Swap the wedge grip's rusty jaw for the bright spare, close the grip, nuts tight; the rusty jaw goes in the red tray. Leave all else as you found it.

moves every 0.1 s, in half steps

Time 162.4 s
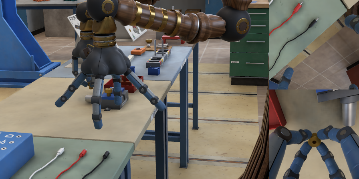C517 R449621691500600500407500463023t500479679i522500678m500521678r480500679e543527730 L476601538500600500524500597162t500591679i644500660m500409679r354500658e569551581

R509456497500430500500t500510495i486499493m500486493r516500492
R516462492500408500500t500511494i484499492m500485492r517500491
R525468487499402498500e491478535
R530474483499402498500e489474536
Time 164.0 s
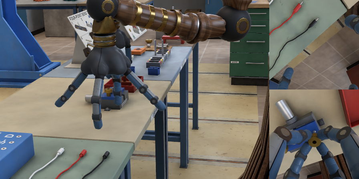C517 R475612675500600501599500515022t500479679i522500678m500521678r480500679e533504754 L476601538500600500524500597162t500591679i644500660m500409679r354500658e569551581

R513528494498462501500
R504528499
R503520501500500500500
R503510501
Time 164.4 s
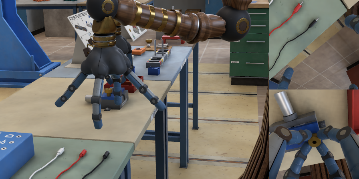C517 R476617675500600500597500525022t500479679i522500678m500521678r480500679e532505752 L476601538500600500524500597162t500591679i644500660m500409679r354500658e569551581

hold
hold
R503500501500512500500
R503500501500528500500
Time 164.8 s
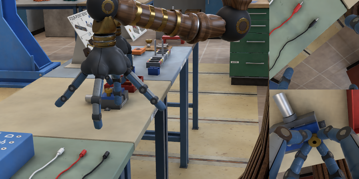C517 R476617675500600500598500519022t500480679i522500678m500521678r480500679e533505752 L476601538500600500524500597162t500591679i644500660m500409679r354500658e569551581

R503500501500558500500e517524494
R503500501500586500500
R504500501500600500500
R504500501500602500500
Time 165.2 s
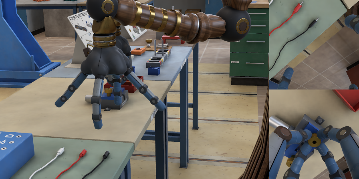C517 R476617675500600500590500456022t500479679i522500678m500521678r480500679e539513751 L476601538500600500524500597162t500591679i644500660m500409679r354500658e569551581

R504500501500602500500
R504500501500602500500
R504500501500602500500
R504500499500602500500
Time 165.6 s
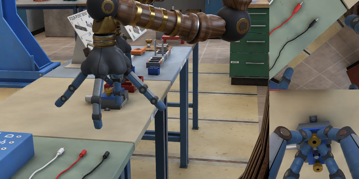C517 R476617675500600499533499406022t500479679i522500678m500521678r480500679e550524746 L476601538500600500524500597162t500591679i644500660m500409679r354500658e569551581

R504500499502602499500e538542462
R504500499503600501500
R504500499501600502500
R504500499500602500500
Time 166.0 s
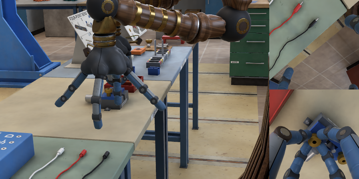C517 R476617675500600500458500409022t500479679i522500678m500521678r480500679e559534737 L476601538500600500524500597162t500591679i644500660m500409679r354500658e569551581

R504500499500602500500e532532451
R504500499501602502500
R504500499501602502500
R503500497500600500500e521520455
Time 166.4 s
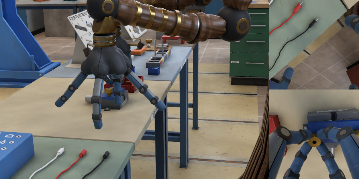C517 R476617675500600500406500465022t500479678i522500678m500521678r480500679e567541726 L476601538500600500524500597162t500591679i644500660m500409679r354500658e569551581

R503500497500600500500
R504500499501602502500
R503500497501602502500i485500492m501485492e514512466
R503500497500602500500
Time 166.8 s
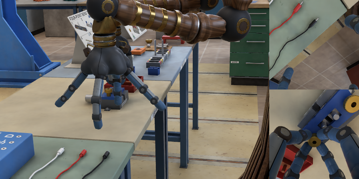C517 R476618675500600500408500540022t500479678i522500678m500521678r480500679e571544717 L476601538500600500524500597162t500591679i644500660m500409679r354500658e569551581

R502500499500602500500
R502500499501600502500
R501500497501600502500
R502500499501600502500e501502485
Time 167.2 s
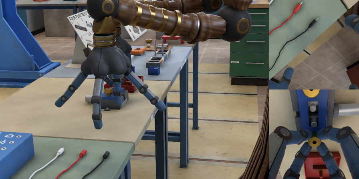C517 R476618675500600500462500593022t500480678i522500678m500522678r480500679e574546711 L476601538500600500524500597162t500591679i644500660m500409679r354500658e569551581

R502500499500600500500
R502500499500598500500
R502500499501596502500
R502500499501592502500
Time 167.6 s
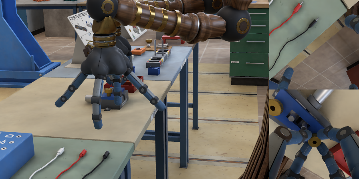C517 R476618675500600500535500594022t500480678i522500678m500522678r480500679e575547708 L476601538500600500524500597162t500591679i644500660m500409679r354500658e569551581

R503500501500562500500
R503500501500524500500
hold
Rr516498491
Rt500509495i486500493m500487493r514498493
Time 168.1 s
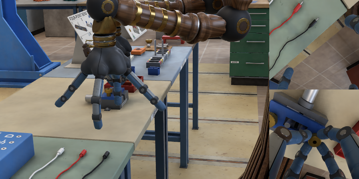C517 R476618675500600500552500585022t500480678i522500678m500521678r480500679e575547706 L476601538500600500524500597162t500591679i644500660m500409679r354500658e569551581

Rt500504498i494500497m500495497r506499497
R501498502500496500500t500499500i501500500m500501500r500501500
R501498502500488500500t500499500i501500500m500501500r499500500
R501498504500476500500t500498500i501500500m500501500r498500500
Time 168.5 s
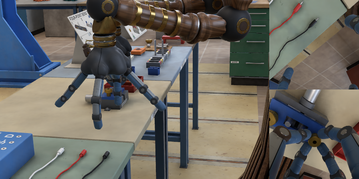C517 R476618675500600500546500589026t500478679i524500679m500523679r478500679e575547707 L476601538500600500524500597162t500591679i644500660m500409679r354500658e569551581

R501498504500450500500t500498500i502500500m500502500e492498513
R501498502500422500500t500497500i503500500m500503500r497500500
R503498501500406500500i502500500m500502500
R503498501500400500500t500498500r496500500e490494520
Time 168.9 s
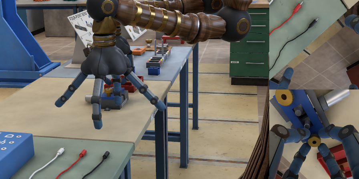C517 R476617675500600500497500600031t500475679i526500679m500526679r476500679e574547709 L476601538500600500524500597162t500591679i644500660m500409679r354500658e569551581

R503498501500400500500m500501500
R503500501500400500500t500499500
R503500501499400498500
R503498501499400498500e483490531
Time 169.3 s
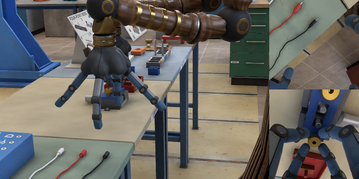C517 R476617675500600501422500563033t500473679i526500679m500526679r473500679e573546713 L476601538500600500524500597162t500591679i644500660m500409679r354500658e569551581

R501498502498400501500
R503500503498400501500
R503498503500400500500e477484537
R503498501499400498500
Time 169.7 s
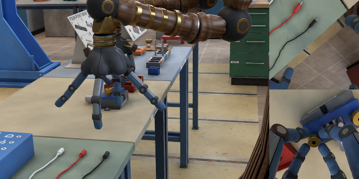C517 R476617675499600500400499491033t500473679i526500679m500526679r473500679e570543720 L476600538500600500524500597162t500591679i644500660m500409679r354500658e569551581

R501498502499400498500
R503498501500400500500e467476547
R503498501500400500500
R503498501499400498500
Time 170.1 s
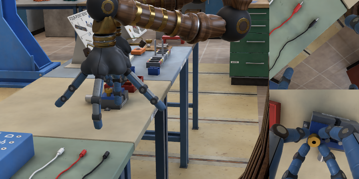C517 R476618675500600501435500424033t500473679i526500679m500526679r473500679e564538730 L476601538500600500524500597162t500591679i644500660m500409679r354500658e569551581

R503498501499400498500
R501498502499400498500
R501498502497400499500e453458548
R503498501497400499500
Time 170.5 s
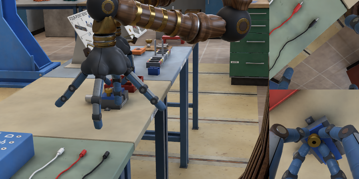C517 R476618675500600501497501400033t500473679i526500679m500527679r473500679e555531740 L476601538500600500524500597162t500591679i644500660m500409679r354500658e569551581

R503496501498400501500
R502496499500400500500
R502498499500400500500
R502498499497400499500
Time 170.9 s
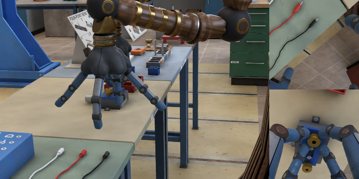C517 R476618675499600501574501433033t500473679i526500679m500527679r473500679e546521747 L476601538500600500524500597162t500591679i644500660m500409679r354500658e569551581

R503498501499400498500
R501498502500400500500
R503498501497400499500e451444512
R503496501499402498500
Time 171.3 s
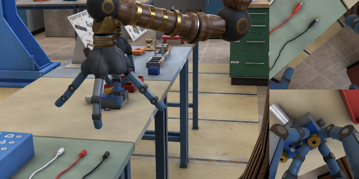C517 R476618675500600500600500503033t500473679i526500679m500527679r473500679e536509752 L476600538500600500524500597162t500591679i644500660m500409679r354500658e569551581

R501496502500430500500
R503498501498470501500
hold
hold
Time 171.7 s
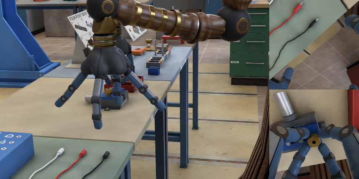C517 R476617675500600500597500526033t500473679i526500679m500527679r473500679e532505752 L476601538500600500524500597162t500591679i644500660m500409679r354500658e569551581

R502498499500504500500t500501500i499500500m500499500r502500500
Rt500505500i495500500m500495500r506500500
R502500499500506500500
R503500501500512500500t500505500i495500500m500495500r506500499
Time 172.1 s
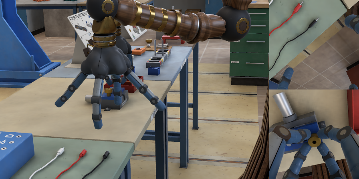C517 R476618675500600500598500522026t500478679i523500679m500523679r478500679e532505752 L476601538500600500524500597162t500591679i644500660m500409679r354500658e569551581

R503498501500528500500i499500500m500499500
R503498501500546500500t500504498i493500497m500494497r507500497
R503500501500574500500t500507495i488501493m499489493r512500493
R503500501500596500500t500511494i483501490m499484491r516499491
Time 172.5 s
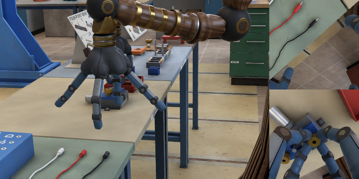C517 R476618675500600500599500487022t500479678i521499679m501521678r480501679e537510751 L476601538500600500524500597162t500591679i644500660m500409679r354500658e569551581

R503498501500604500500
R503498501500606500500t500509495i485502492m499487493
R503498501501606502500
R503498501503606501500r515498492
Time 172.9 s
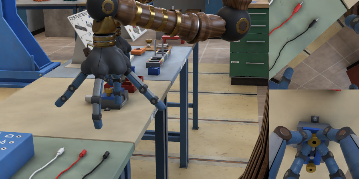C517 R476618675500600499551500414021t500480678i521500678m500520677r480501678e548522747 L476601538500600500524500597162t500591679i644500660m500409679r354500658e569551581

R502498499502606499500e539544466
R502498499500606500500
R503498501501606502500
R502498499501606502500
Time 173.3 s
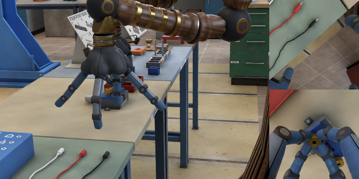C517 R476618675500600499482499402021t500480678i521500678m501520677r480501678e558533738 L476601538500600500524500597162t500591679i644500660m500409679r354500658e569551581

R502498499500604500500e534534450
R502496499502604499500
R502496499503606501500r515497492
R502498499501606502500e526524453
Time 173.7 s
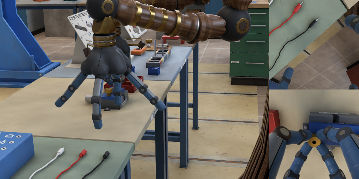C517 R476618675500600500411500454021t500480678i521500678m501520677r480501678e566540727 L476601538500600500524500597162t500591679i644500660m500409679r354500658e569551581

R502498499501606502500
R502496499501606502500
R502496499500606500500e513514464
R502498499500604500500
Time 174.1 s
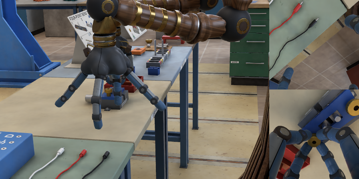C517 R476618675501600500405501533021t500480678i521499678m500520677r480500678e571544718 L476601538500600500524500597162t500591679i644500660m500409679r354500658e569551581

R502498499501602502500
R502496499501602502500e507504478
R502496499501602502500
R503496501500600500500i485503492m499488494r515496492
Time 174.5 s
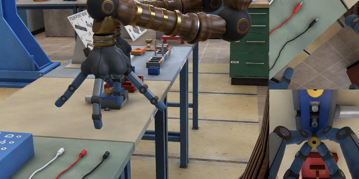C517 R476618675500600500456500590021t500480678i521500678m500520677r480500678e573546712 L476601538500600500524500597162t500591679i644500660m500409679r354500658e569551581

R503496501500598500500
R502498499501596502500
R502496499501596502500
R503496501501596502500e498500494
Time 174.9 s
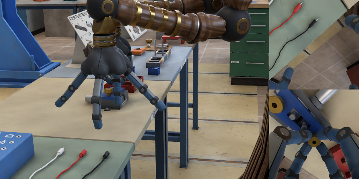C517 R476618675500600500528500596021t500480678i521500678m500520678r480500678e575547707 L476601538500600500524500597162t500591679i644500660m500409679r354500658e569551581

R503498501500578500500
R503496501500540500500
hold
Rt500508496i488502493m500490495r513496493
Rt500506497i490502495m500492497r510496495
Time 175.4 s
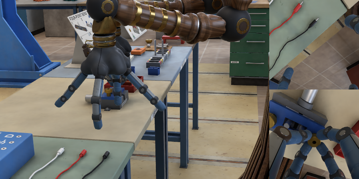C517 R476618675501600500553500585021t500480678i521500678m500520678r480500678e575547707 L476601538500600500524500597162t500591679i644500660m500409679r354500658e569551581

hold
hold
R503496501r510497495
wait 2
Rt500504498i494501497m500495498r506499497
R503494501500494500500t500501500i499500500m500499500r501500500
R503494501500484500500t500499500i501500500m500501500r499500500
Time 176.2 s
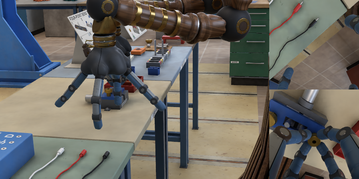C517 R476617675501600500549499587023t500478679i522500679m500521679r479499679e575547707 L476601538500600500524500597162t500591679i644500660m500409679r354500658e569551581

R503496501498472501500t500499500i501500500m500501500r499500500
R503498501498446501500t500498499i502500499m500502499r498500499
R503498501500418500500t500497499i502500499m500502499r498500499
R501498502500404500500i503499499m501503499r497500499
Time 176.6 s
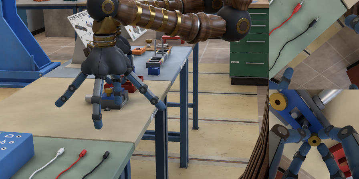C517 R476617675500600500503500600029t500475678i524501678m500524678r477498678e575546708 L476601538500600500524500597162t500591679i644500660m500409679r354500658e569551581

R503500501500400500500t500499500i502499500e490496520
R503500503500400500500t500499501m500502501r497501501
R501498504500400500500i501500501
R503498501500400500500t500499501e486492526
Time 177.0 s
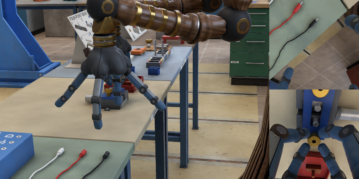C517 R476617675500600501433499574033t500474679i526500679m500527679r474499679e573546712 L476601538500600500524500597162t500591679i644500660m500409679r354500658e569551581

R503498501500400500500
R501498504499400498500
R503498501499400498500e479486532
R503498501500400500500
